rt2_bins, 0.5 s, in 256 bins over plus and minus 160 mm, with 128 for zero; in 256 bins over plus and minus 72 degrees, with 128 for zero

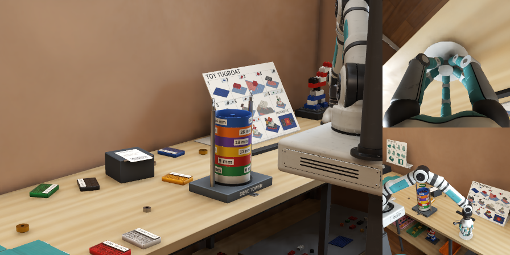R 412 -520 26, 0 0 -100, 100 -2 0, 29, tips 0 -23 147, 21 -7 148, 13 18 147, -14 18 148, -22 -7 148. Base. Camera -638 1409 646, 65 -72 -25, -74 -67 0

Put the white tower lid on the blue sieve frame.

0 128 128 146 128 128 128 237 128 134 123 113 133 120 119 116 120 136 116 120 141 132 121 128 128 128
